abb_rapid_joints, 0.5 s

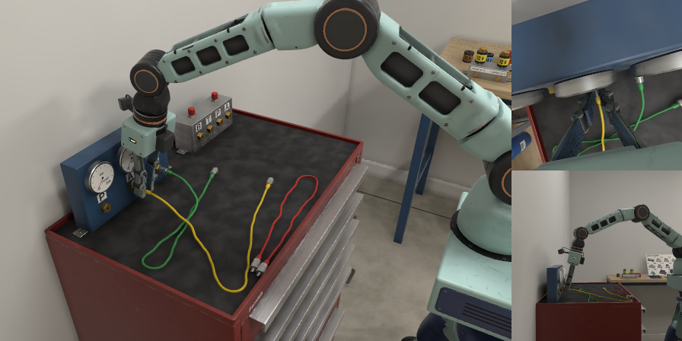R joints -14 51 0 64 -5 52 17, 709 151 56, 24 0 -97, 0 -100 0, 13. Torso joints 426. Base. Camera 100 759 646, 40 -73 -55, -88 -48 0
MoveAbsJ [-13.8,50.6,0.3,64.4,-4.9,51.6,16.6], vmax, fine, tool0;
g_MoveTo 13.3;
Set_torso [425.9];
Set_base [0.0,0.0,0.0];

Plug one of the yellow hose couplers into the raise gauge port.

MoveAbsJ [-13.7,52.4,-0.2,61.6,-5.3,49.5,16.6], vmax, fine, tool0;
g_MoveTo 0.0;
Set_base [0.1,0.0,0.0];
